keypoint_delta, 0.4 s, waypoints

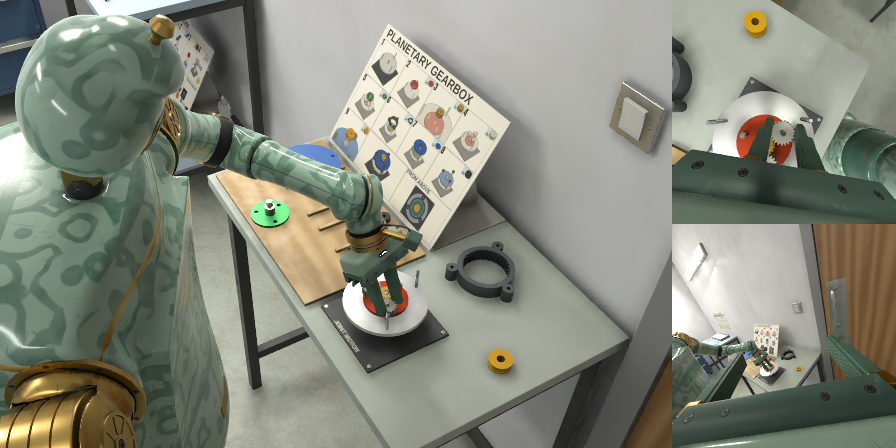R 139 549 267, 32 7 94, 94 6 -33, 110. L 94 977 841, 28 92 -26, -69 1 -72, 29. Base. Camera 1867, 0 69 73, 100 0 0

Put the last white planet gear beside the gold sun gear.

R500499500 L501496499488501491509501513 B500500499
